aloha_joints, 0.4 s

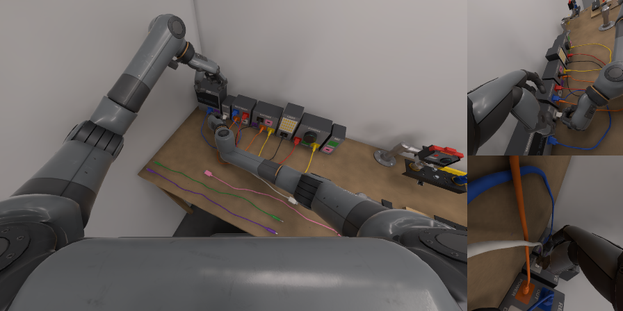R joints 36 9 -60 62 -43 -38 14, 684 54 863, 85 -39 -36, 41 91 -3, 0, tips 25 42 122, 25 59 121, 6 35 77, -12 33 68. L joints 56 33 -27 80 80 -84 -35, 655 83 1046, -1 -4 -100, -25 97 -4, 25, tips 17 -18 108, 26 -74 109, 6 -44 75, -13 -40 66. Torso joints 687. Base. Head 0 58. Camera 118 0 1427, 53 0 -85, 0 -100 0
[0.980, 0.580, -0.477, 1.393, 1.398, -1.464, -0.610, 0.26, 0.017, -0.018, 0.108, 0.026, -0.074, 0.109, 0.006, -0.044, 0.075, -0.013, -0.040, 0.066, 0.636, 0.165, -1.049, 1.089, -0.753, -0.663, 0.241, 0.00, 0.025, 0.042, 0.122, 0.025, 0.059, 0.121, 0.006, 0.035, 0.077, -0.012, 0.033, 0.068, 0.687, 0.000, 0.000, 0.000, -0.001, 1.014]

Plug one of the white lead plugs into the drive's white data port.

[0.982, 0.579, -0.478, 1.389, 1.398, -1.464, -0.612, 0.26, 0.017, -0.018, 0.107, 0.026, -0.075, 0.109, 0.006, -0.043, 0.074, -0.013, -0.040, 0.066, 0.634, 0.166, -1.047, 1.089, -0.759, -0.660, 0.250, 0.00, 0.027, 0.058, 0.118, 0.023, 0.045, 0.114, 0.006, 0.035, 0.077, -0.013, 0.033, 0.068, 0.687, 0.000, 0.000, 0.000, -0.001, 1.014]
